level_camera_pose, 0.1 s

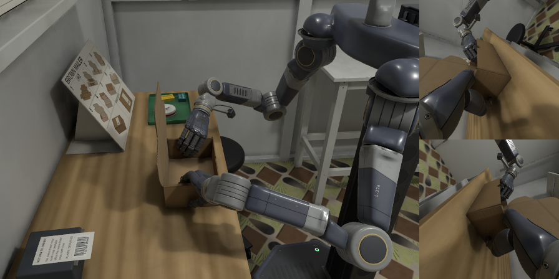R -67 658 970, -49 83 -27, 15 -23 -96, 4, tips 11 40 119, 21 58 123, 4 60 122, -13 60 121, -28 64 109. L -45 658 737, -51 84 17, 2 20 -98, 4, tips 11 -40 120, 21 -58 124, 4 -60 124, -12 -61 121, -28 -64 110. Base. Camera 678, 0 53 85, 100 0 0
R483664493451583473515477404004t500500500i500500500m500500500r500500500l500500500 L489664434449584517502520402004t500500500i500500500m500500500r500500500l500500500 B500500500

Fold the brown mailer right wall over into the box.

R482669491452583473516478404000t506513496i500492497m500499500r501498499l500499500 L488669435449584517500520402000t506489496i499508497m500503499r500502499l500503499
